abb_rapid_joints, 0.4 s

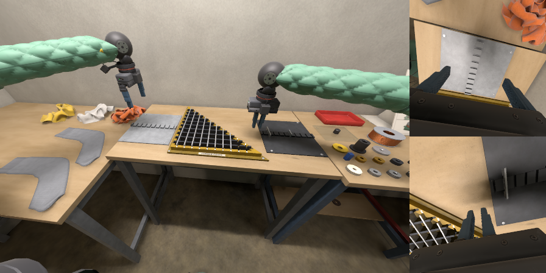R joints 101 48 -93 117 99 -91 69, 674 -166 71, 0 0 -100, 0 -100 0, 15. L joints 116 63 -104 108 -77 95 -46, 716 392 148, 0 0 -100, 100 0 0, 110. Torso joints 490. Base. Head 6 39. Camera 147 10 415, 77 8 -63, 11 -99 0
T_ROB_R: MoveAbsJ [101.4,48.1,-93.2,117.3,98.7,-90.9,69.2], vmax, fine, tool0;
T_ROB_R: g_MoveTo 14.9;
T_ROB_L: MoveAbsJ [115.7,63.2,-103.7,107.8,-76.6,95.0,-46.0], vmax, fine, tool0;
T_ROB_L: g_MoveTo 110.0;
Set_torso [489.7];
Set_base [0.0,0.0,0.0];
Set_head [6.2,38.6];

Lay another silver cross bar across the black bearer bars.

T_ROB_R: MoveAbsJ [100.3,52.9,-94.9,113.9,96.4,-90.5,60.9], vmax, fine, tool0;
T_ROB_L: MoveAbsJ [115.8,63.2,-103.7,107.7,-76.5,95.1,-46.1], vmax, fine, tool0;
Set_torso [488.3];
